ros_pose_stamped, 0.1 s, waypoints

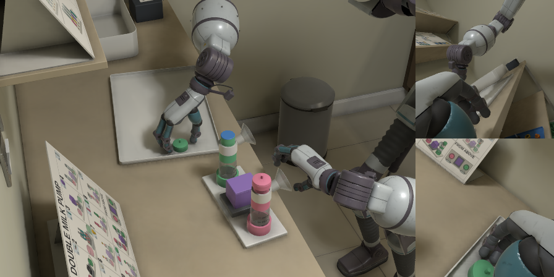R 740 -229 26, 2 -1 -100, 100 -9 2, 59, tips 21 18 153, 34 97 154, 9 97 155. L 554 58 41, 9 -57 -81, -14 80 -58, 62, tips 22 -16 153, 34 -99 155, 9 -99 155. Base. Camera 1371 1058 1213, -38 -67 -64, -87 50 -1
right_pose: {position: {x: 0.7398, y: -0.2294, z: 0.0261}, orientation: {x: 0.739, y: 0.674, z: 0.004, w: 0.011}}
right_gripper: {position: 0.0587}
right_thumb: {thumb_x: 0.0212, thumb_y: 0.0182, thumb_z: 0.1532}
right_index: {index_x: 0.0339, index_y: 0.0971, index_z: 0.1545}
right_middle: {middle_x: 0.0090, middle_y: 0.0974, middle_z: 0.1547}
left_pose: {position: {x: 0.5541, y: 0.0585, z: 0.0406}, orientation: {x: -0.079, y: 0.949, z: -0.304, w: 0.023}}
left_gripper: {position: 0.0624}
left_thumb: {thumb_x: 0.0217, thumb_y: -0.0163, thumb_z: 0.1534}
left_index: {index_x: 0.0339, index_y: -0.0988, index_z: 0.1547}
left_middle: {middle_x: 0.0089, middle_y: -0.0995, middle_z: 0.1547}
base: {forward: 0.0000, left: 0.0000, turn_left: 0.000}

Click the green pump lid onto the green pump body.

right_pose: {position: {x: 0.7397, y: -0.2292, z: 0.0266}, orientation: {x: 0.738, y: 0.674, z: 0.004, w: 0.011}}
right_gripper: {position: 0.0468}
right_thumb: {thumb_x: 0.0212, thumb_y: 0.0258, thumb_z: 0.1532}
right_index: {index_x: 0.0339, index_y: 0.0905, index_z: 0.1545}
right_middle: {middle_x: 0.0090, middle_y: 0.0898, middle_z: 0.1547}
left_pose: {position: {x: 0.5539, y: 0.0584, z: 0.0411}, orientation: {x: -0.079, y: 0.949, z: -0.304, w: 0.023}}
left_gripper: {position: 0.0631}
left_thumb: {thumb_x: 0.0216, thumb_y: -0.0157, thumb_z: 0.1534}
left_index: {index_x: 0.0339, index_y: -0.0989, index_z: 0.1547}
left_middle: {middle_x: 0.0089, middle_y: -0.0999, middle_z: 0.1547}
base: {forward: 0.0002, left: 0.0000, turn_left: 0.000}
